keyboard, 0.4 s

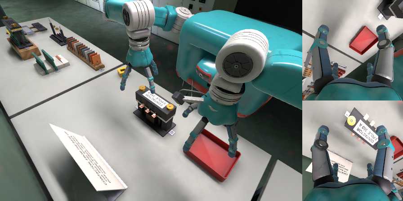R -29 357 467, 0 100 1, 61 1 -79, 126, tips 0 -73 123, 72 0 123, 0 72 123, -72 0 123. L 151 343 239, 0 100 0, -61 0 79, 126, tips 0 73 123, 73 0 123, 0 -73 123, -73 0 123. Base. Camera 588, 2 70 71, 100 -3 0

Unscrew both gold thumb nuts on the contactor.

R> f2 w3 e5 thumb 0 5 0 index -5 0 0 middle 0 -5 0 ring 5 0 0 L> a2 f2 w6 e4 thumb 0 -5 0 index -5 0 0 middle 0 5 0 ring 5 0 0 B -3 0 -0.5
